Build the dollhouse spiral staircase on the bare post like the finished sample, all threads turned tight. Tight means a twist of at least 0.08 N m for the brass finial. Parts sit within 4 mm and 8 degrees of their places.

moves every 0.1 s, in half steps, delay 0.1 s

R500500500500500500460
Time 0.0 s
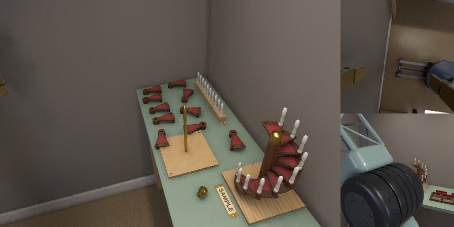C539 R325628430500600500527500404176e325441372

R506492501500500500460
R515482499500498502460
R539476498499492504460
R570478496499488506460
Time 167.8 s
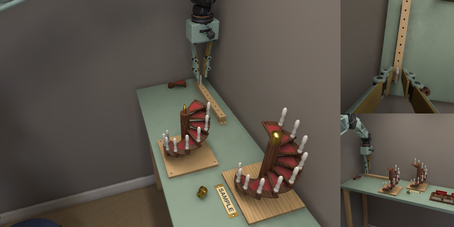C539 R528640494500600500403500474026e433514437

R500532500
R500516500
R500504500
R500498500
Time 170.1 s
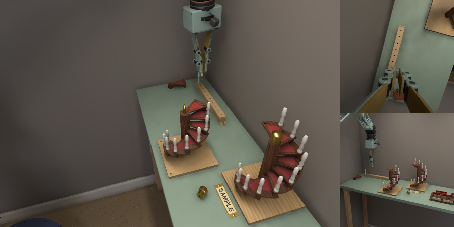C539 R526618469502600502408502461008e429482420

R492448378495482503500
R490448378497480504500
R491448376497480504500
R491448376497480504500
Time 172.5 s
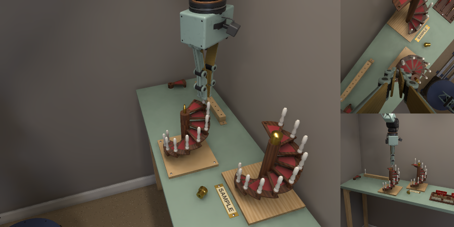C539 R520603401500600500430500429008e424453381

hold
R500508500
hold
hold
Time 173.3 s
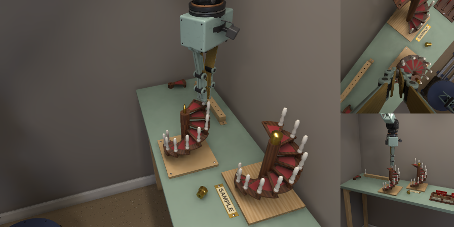C539 R520604401500600500430500429008e424453381

R499506504
R500512502
hold
R500504500
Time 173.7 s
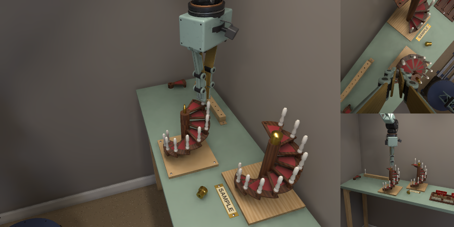C539 R520605402500600500430500429008e425454382

hold
hold
R500500498
hold
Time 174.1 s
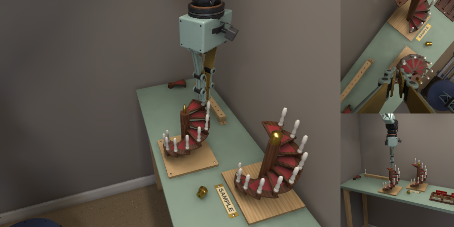C539 R520606402500600500430500429008e425454381

R503500496
R503500495
R503500495
R501500496
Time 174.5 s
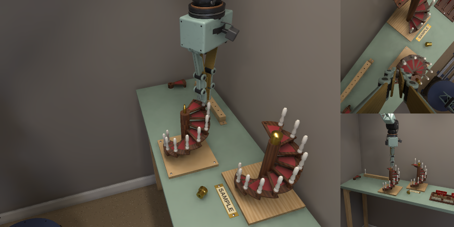C539 R520606401500600500430500429008e425454381

hold
hold
R500500500500500500518
hold
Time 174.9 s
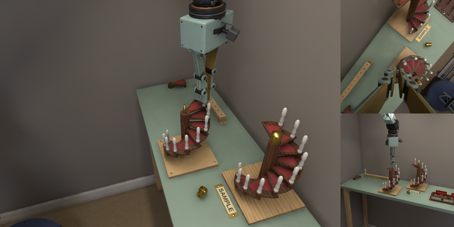C539 R520605400500600500430500429008e425454381

hold
hold
hold
hold
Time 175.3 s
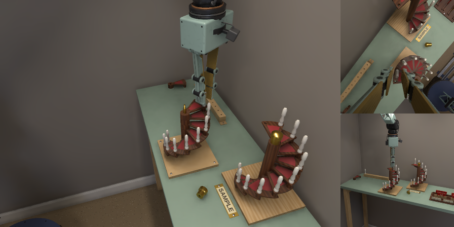C539 R520605400500600500430500429026e425454381

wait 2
R500482500
R500464500
R497444505
R495444515500502502500
R489460543501508504500
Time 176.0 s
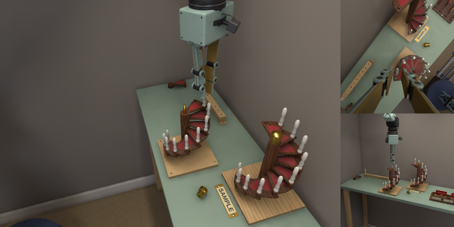C539 R520597401501600500430501429026e421449381

R481484572503512505500
R476514599503516507500
R474536617505520507500
R477550624507520506500
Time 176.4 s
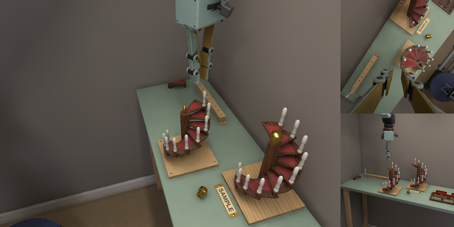C539 R516594414498600502424499435026e420450387

R477554624509520504540
R477554622511520504540
R477560622511520504540
R477560622511520504540
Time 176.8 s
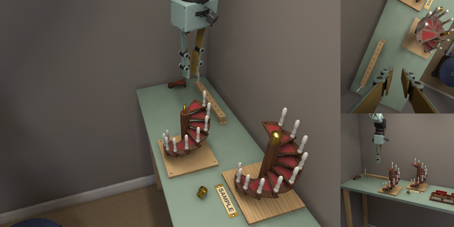C539 R511605440494600506415498447030e422458400

R477558622512520502540
R477560620512520502540
R477562620512520500539
R479562620512520500500
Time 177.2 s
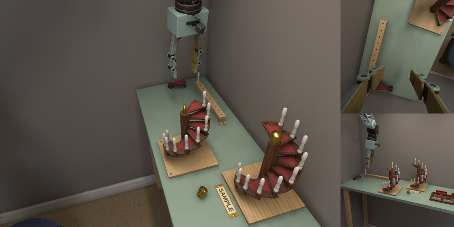C539 R507617465493599512409498460086e424468413

R477562620512520500500
R478566618512520500500
R481568614512518500500
R483570594512516500500
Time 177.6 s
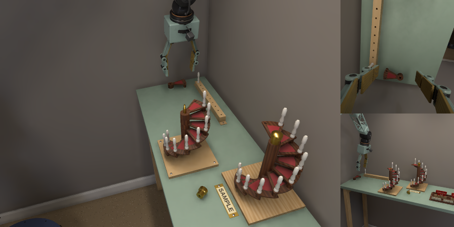C539 R502630490493598519404499473111e424479427

R489566571511512498500
R494556540509506498500
R499544516
R502526500
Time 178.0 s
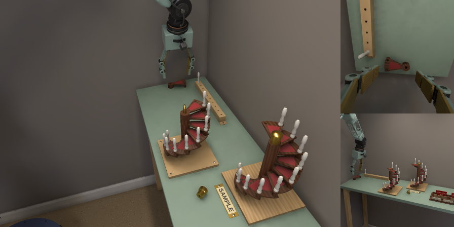C539 R499645506495597524402499481111e425491436

hold
hold
hold
R502512498
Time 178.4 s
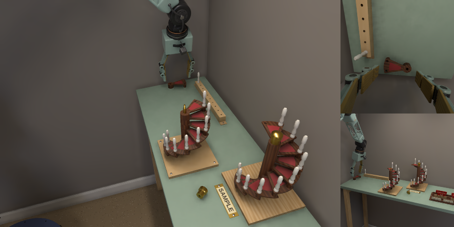C539 R499647506495597525402500481111e425492436

R500524500
R500538500
R500542500
R500538498
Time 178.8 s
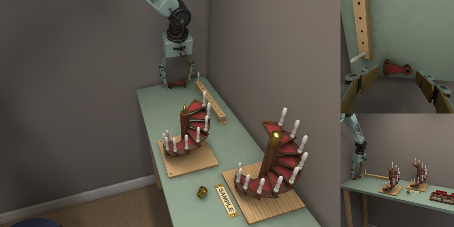C539 R499652506495597525402500481111e426495436

R500530500
hold
R502502500
hold
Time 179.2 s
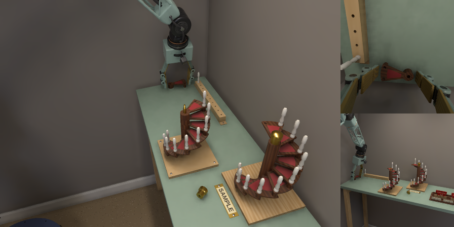C539 R499658506495597525402500481111e428499437

R500500500500502500460
R500500500500502500460
R500500500500500500460
R500500500500498500460
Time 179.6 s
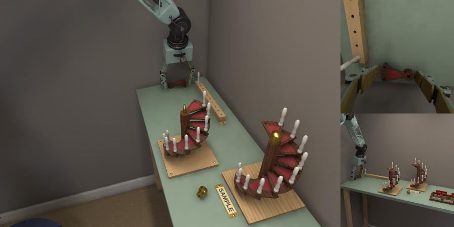C539 R499658506495597525402500482109e428499437

R500500500500500500460
R500500500500500500490
R500500500500500500490
R500500500500500500490
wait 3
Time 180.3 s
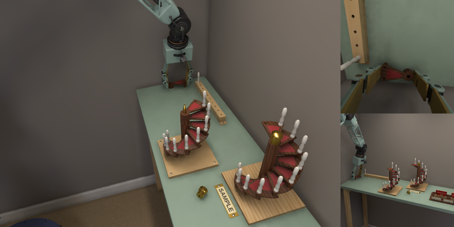C539 R499658506495597525402500482093e428499437

hold
R500484500
R500464498
R500444488500496500500
R502436472500492500500
R504432442500484502500
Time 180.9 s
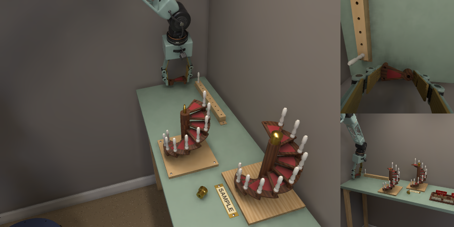C539 R499650505496597526402501480093e426491434

R507428414500474502500
R509432396499468504500
R509436386497468504500
R510438384497466504500
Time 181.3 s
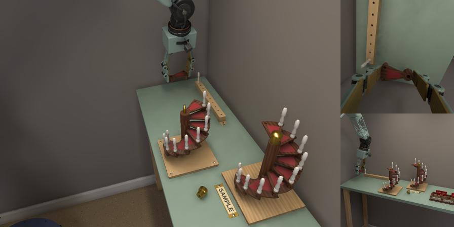C539 R501635486492596525407502463093e427478420

R510438384497466504500
R510440382495466503500
R510442380495466503500
R510442380495464503500
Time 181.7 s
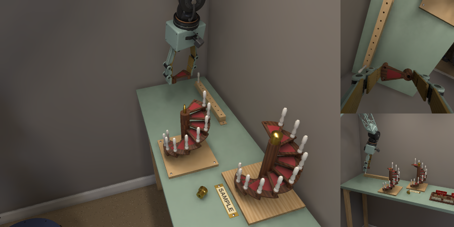C539 R503622462486597522419502442093e427468406

R508444379497464504500
R508442381497466504500
R508442379497466504500
R510444380495464503500
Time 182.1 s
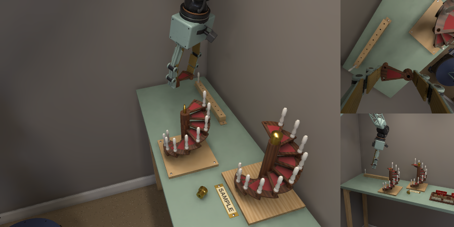C539 R504611440482597519433502426093e427462395

R510448380495464503500
R510450382496466501500
R509456386496468501500
R508472404496472501500
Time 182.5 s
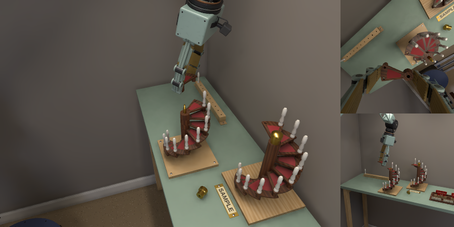C539 R507599412478597513456502410093e426456380

R508494430498478502500
R504516460
R502528482496494501500
R501524496
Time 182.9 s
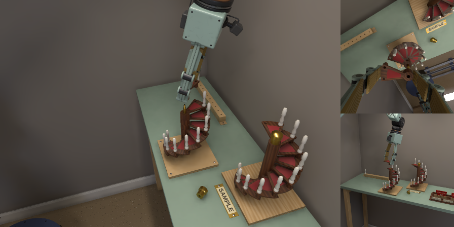C539 R508597400476597510467502405093e427456375

hold
R500498500
hold
R500502500
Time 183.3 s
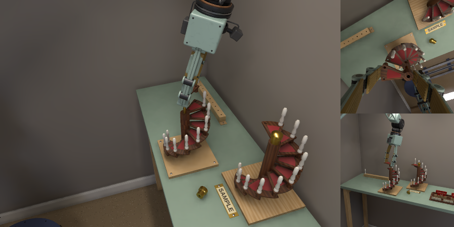C539 R508600399476597508469500405093e428458376

R500508500
R500516500
R500522500
R500524500
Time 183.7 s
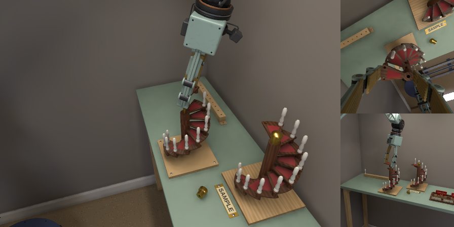C539 R508602399476597508469500405093e429458376

R500526500
R500524500
R500524500
R500520500
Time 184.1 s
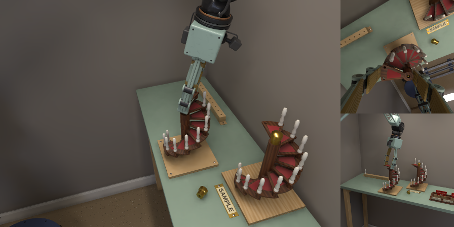C539 R508607399475597508469500405093e431461377

R500512500
hold
hold
R500502500500500500517
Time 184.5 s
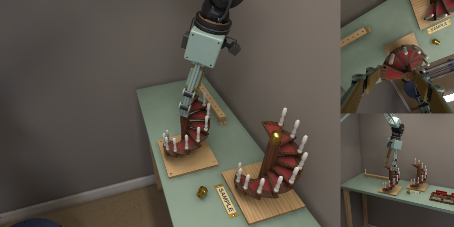C539 R508610399476597508469500405093e432462377

hold
hold
R500500500
hold
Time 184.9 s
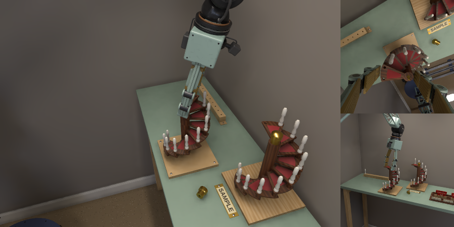C539 R508610399476597508469500405111e432462377

hold
hold
hold
R500482500
R500464502
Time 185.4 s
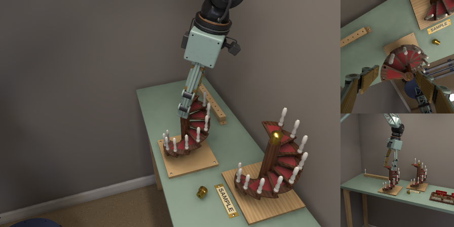C539 R508610399476597508469500405111e432462377

R501450515500504500500
R508454532498510498500
R515472566495518497500
R517488597493526494500
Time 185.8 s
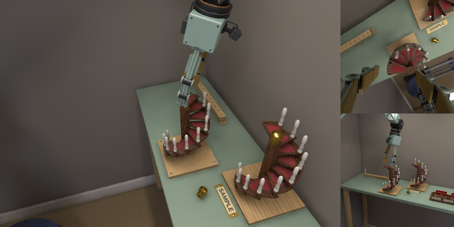C539 R509600404477597508464500407111e428458378

R520510621493532493500
R521524629496534491500
R521532629498536491500
R520538631498536491500
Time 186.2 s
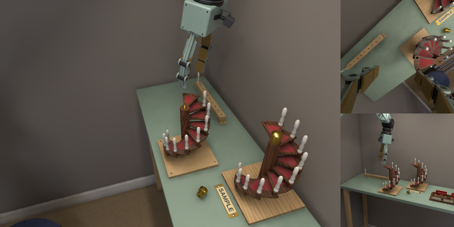C539 R513602429484598508443497418111e428461391

R521538629496536489500
R520540631496536489460
R520540631496536489460
R521542627496536489460
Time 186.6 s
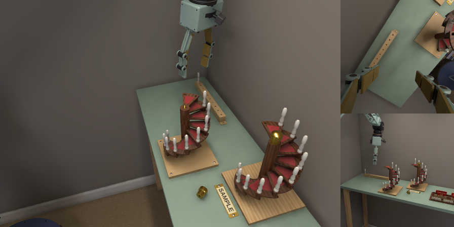C539 R518611459491599506422497438110e428474412

R521544627496536489500
R523546627496536489460
R523550625496534491460
R525554619495532493460
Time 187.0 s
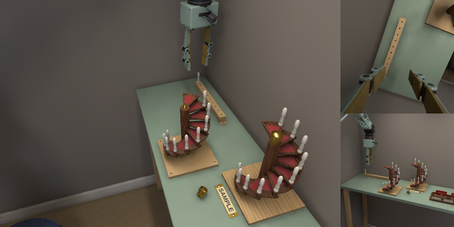C539 R522620485497600502408498460058e429492429

R525556599497526493468
R520556571499520494500
R512552539501510496500
R507546514
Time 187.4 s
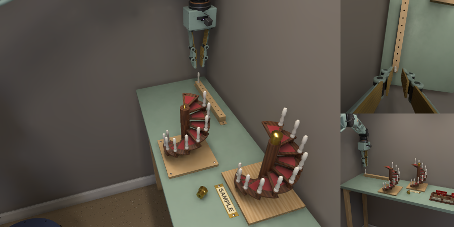C539 R525629500499600499403499474026e431511439

R504528501
R500508498
hold
hold
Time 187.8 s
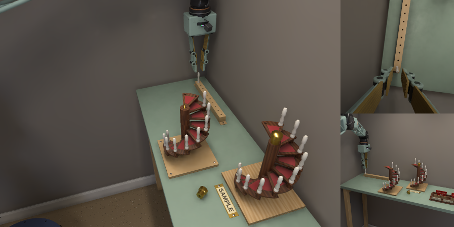C539 R526634501500600499403499474026e431516440

R500514500
R500526500
R500542500
R500546500
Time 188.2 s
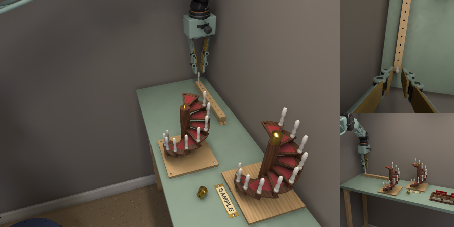C539 R526637501500600500403500474026e431516441

R502542500
R502532500
R500518498
R500504500
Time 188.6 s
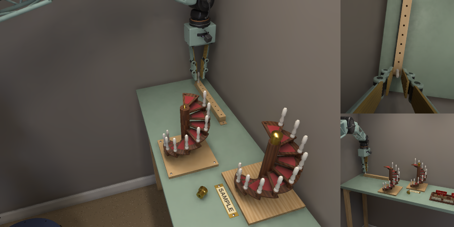C539 R526646501499600499403499474026e433522441

hold
R500498500500500498474
hold
hold
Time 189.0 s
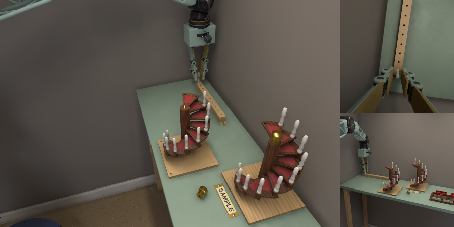C539 R526645501500600500403500474011e432521441

hold
hold
hold
R500482500
R500462500
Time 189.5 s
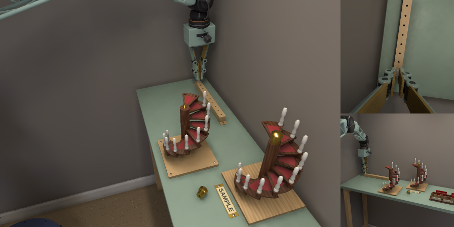C539 R526645501500600500403500474008e432520441

R498434498
R498424489500494502500
R495422462500478502500
R494430431500462502500
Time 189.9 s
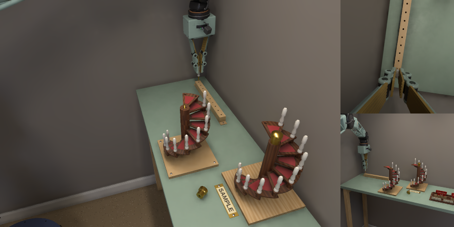C539 R526634500501600500404501473008e431512440

R487434403500448502500
R486432387500440502500
R486434381497434504500
R484436378497432504500
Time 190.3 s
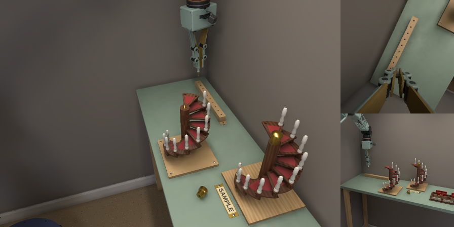C539 R524620482502600501419502441008e428488428

R485440376495432503500
R485440376495432503500
R486440377495430503500
R487442375495430505500
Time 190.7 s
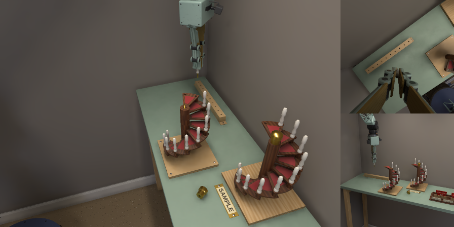C539 R520606453502600501463502407008e423463408

R487442375495432503500
R486444377497432504500
R486448377497432504500
R488456381495434503500
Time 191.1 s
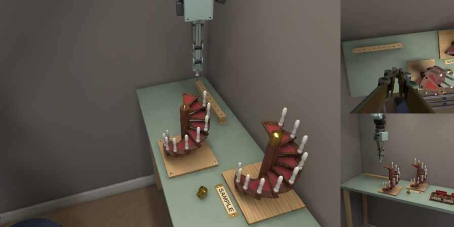C539 R517595431502600501507501400008e419452396

R490472400495444503500
R493488425495458503500
R497512456496476501500
R500528480496488501500
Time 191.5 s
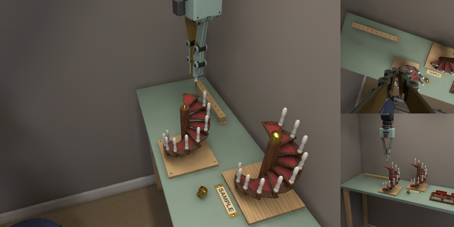C539 R514588408500600501548501412008e416444383

R501522496
hold
R500498502
hold
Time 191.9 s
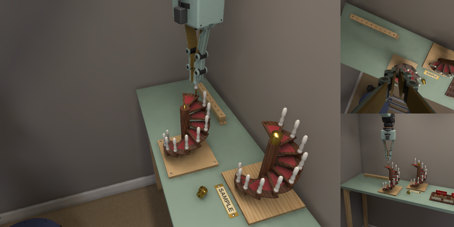C539 R514592407500600499551500414008e417445384

hold
R500506500
R500514500
R500522500
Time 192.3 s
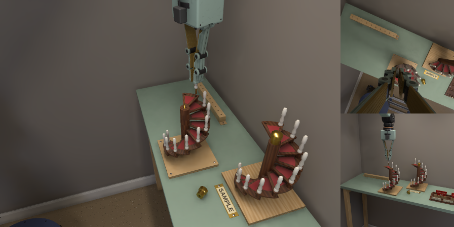C539 R514593407500600500550500414008e417446384

R500524500
R498524500
R498524500
R500522500
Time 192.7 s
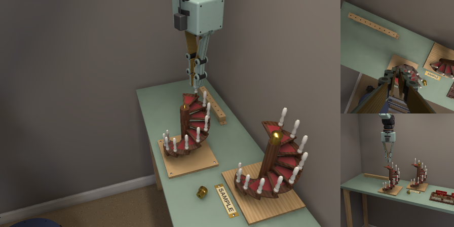C539 R514598407500600500550500414008e419448384

R500518500
hold
hold
hold
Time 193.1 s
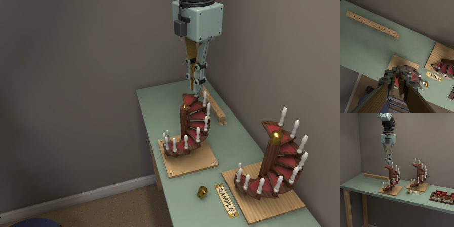C539 R514600407500600500550500414008e420449384

R500502500500500500518
hold
hold
hold
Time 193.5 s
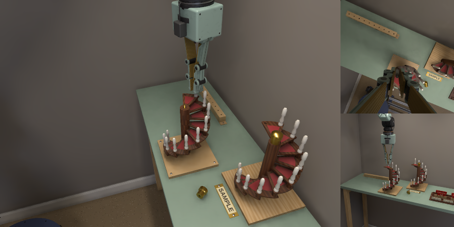C539 R514601407500600500550500414018e420449384

hold
hold
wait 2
R500482500
R500464500
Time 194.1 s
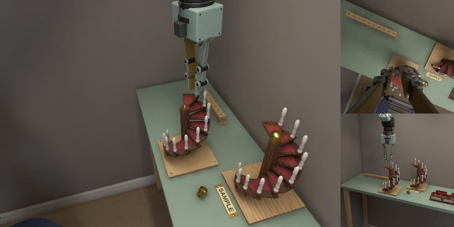C539 R514601407500600500550500414026e420449384

R498446498
R496442491500498502520
R492454470502492502500
R487476446501488504500
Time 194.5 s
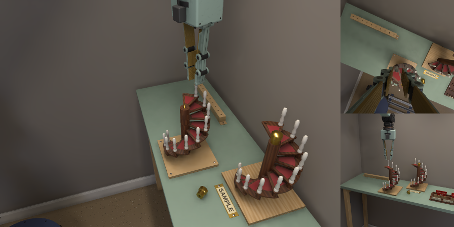C539 R514589406500600500551500414026e416444383

R488510420501484506500
R491536404499480506500
R491556394497478505500
R493568394495478503500
